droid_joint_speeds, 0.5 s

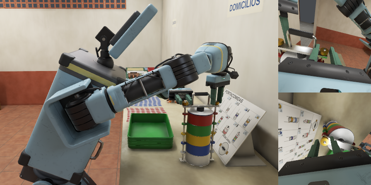R joints 139 0 -104 50 116 -95 105, 596 -17 295, 0 0 -100, -84 -54 0, 36. L joints 92 42 -65 114 129 -31 -51, 458 -13 295, 0 -100 -9, -100 0 0, 34. Torso joints 411. Base. Camera 189 -928 580, 7 97 -25, 100 -7 0

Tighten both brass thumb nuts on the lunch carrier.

[0.09, -0.08, -0.02, -0.19, 0.08, -0.12, -0.17, 0.67, -0.10, 0.11, 0.13, 0.00, 0.10, -0.13, -0.11, 0.69, 0.002, 0.000, 0.000, 0.000]
